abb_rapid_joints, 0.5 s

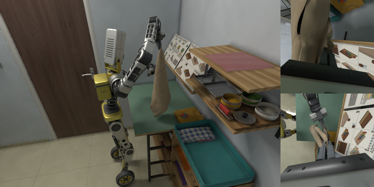R joints 146 15 -93 57 125 -110 127, 412 -73 1456, 29 13 -95, 92 22 31, 4. L joints 44 18 -28 119 60 -71 -5, 461 -24 1185, 42 -84 -34, 90 43 5, 3. Torso joints 480. Base. Camera -101 -1217 1826, 24 81 -53, 95 -31 -5
T_ROB_R: MoveAbsJ [145.8,14.9,-93.3,57.5,125.1,-109.6,127.3], vmax, fine, tool0;
T_ROB_R: g_MoveTo 3.7;
T_ROB_L: MoveAbsJ [44.2,18.2,-28.4,119.0,60.2,-70.7,-5.4], vmax, fine, tool0;
T_ROB_L: g_MoveTo 3.4;
Set_torso [480.3];
Set_base [0.0,0.0,0.0];

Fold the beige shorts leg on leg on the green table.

T_ROB_R: MoveAbsJ [144.6,15.6,-90.8,58.5,123.3,-110.8,107.2], vmax, fine, tool0;
T_ROB_R: g_MoveTo 5.1;
T_ROB_L: MoveAbsJ [44.1,20.2,-27.0,119.5,62.7,-70.6,-8.2], vmax, fine, tool0;
T_ROB_L: g_MoveTo 4.9;
Set_base [-0.1,0.0,0.0];
